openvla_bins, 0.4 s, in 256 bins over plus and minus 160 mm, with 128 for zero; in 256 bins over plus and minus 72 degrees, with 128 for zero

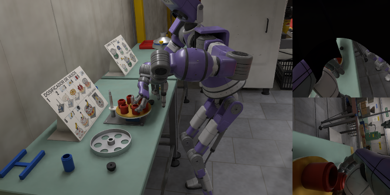R -53 55 1304, -55 83 13, 36 37 -86, 39, tips 14 19 124, 24 73 126, 6 73 125, -10 43 56. L 65 11 1008, 8 90 43, 13 42 -90, 51, tips 15 -14 125, 24 -80 125, 6 -80 126, -10 -40 66. Base. Camera 713, -8 -90 -43

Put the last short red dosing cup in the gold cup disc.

128 128 128 128 128 128 112 126 117 129 128 135 129 128 134 129 128 128 128 128 128 128 128 128 128 137 128 128 128 128 128 128 128 128 128 128 128 128 128 128 128
